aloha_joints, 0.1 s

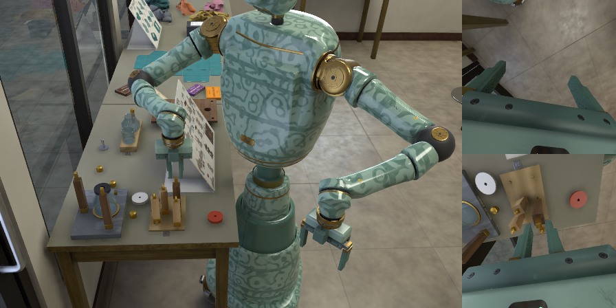R joints 61 30 -76 110 103 -118 69, 382 -102 194, 0 1 -100, -72 70 1, 23. L joints 21 79 -41 115 97 -89 59, 331 421 174, 0 0 -100, 0 100 0, 110. Torso joints 450. Base. Camera 1098 742 1051, -62 -53 -58, -66 75 3
[0.371, 1.386, -0.707, 2.000, 1.702, -1.558, 1.024, 1.00, 1.057, 0.527, -1.325, 1.919, 1.796, -2.059, 1.201, 0.21, 0.450, 0.000, 0.000, 0.000]

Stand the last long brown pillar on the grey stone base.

[0.371, 1.386, -0.707, 2.000, 1.702, -1.558, 1.024, 1.00, 1.004, 0.518, -1.327, 1.885, 1.718, -2.019, 1.159, 0.21, 0.450, 0.000, 0.000, 0.000]
